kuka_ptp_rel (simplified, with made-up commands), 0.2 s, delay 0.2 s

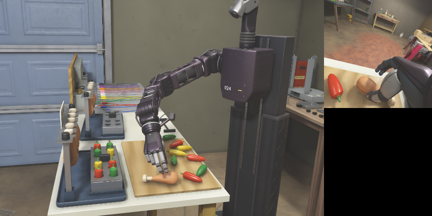R joints 72 11 -81 55 95 -47 -2, 599 79 76, -23 26 -94, 74 67 0, 50, tips 12 8 104, 20 70 105, 5 71 105, -8 34 56, -18 33 50. Torso joints 652. Base. Camera 1250 766 535, -65 -71 -27, -74 67 2

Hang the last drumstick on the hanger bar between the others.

PTP_REL {A1 0.04, A2 0.05, A3 -0.14, A4 0.19, A5 -0.20, A6 0.11, A7 0.34}
GRIP(50.2)
